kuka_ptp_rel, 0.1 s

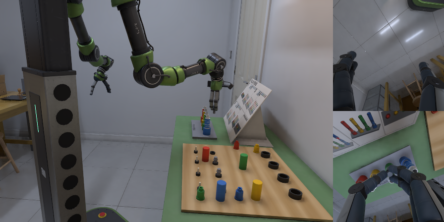R joints 18 10 93 23 -75 141, 561 -340 142, -5 -2 -100, -93 -35 6, 2, tips 0 -11 145, 12 8 147, -12 8 146. L joints 41 32 53 -28 -115 -46, 442 593 98, 0 0 -100, -100 0 0, 126, tips 0 75 145, 12 -74 147, -12 -74 147. Torso joints 765. Base. Camera -451 -983 433, 69 68 -26, 70 -71 2

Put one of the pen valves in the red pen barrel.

R: PTP_REL {A1 -2.63, A2 1.74, A3 -1.51, A4 -1.32, A5 0.29, A6 2.43}
R: GRIP(0.0)
L: PTP_REL {A1 0.01, A2 -0.03, A3 0.06, A4 0.00, A5 -0.02, A6 -0.02}
